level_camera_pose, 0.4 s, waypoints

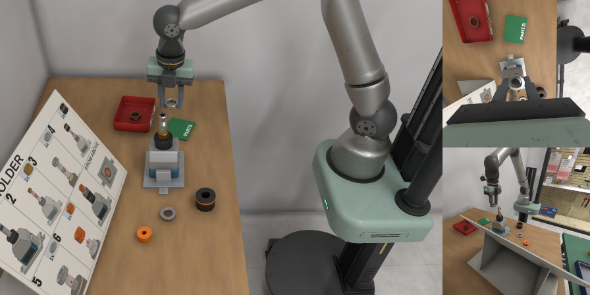R -85 670 882, 0 100 0, 100 0 -4, 35. Camera 868, 5 68 73, 100 -7 0
R479667471500600500600500496035

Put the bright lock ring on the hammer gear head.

R475661457500600500600500496025
